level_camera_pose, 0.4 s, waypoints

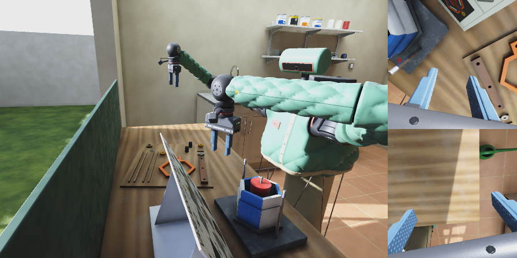R -126 169 1403, 0 100 0, -38 0 92, 110. L 102 298 669, 1 100 0, -76 1 65, 44. Camera 1344, 1 32 95, 100 -3 0
R469542601500600500462500592110 L526574417501600500424501565044

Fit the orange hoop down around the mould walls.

L506587447500600500406500535044
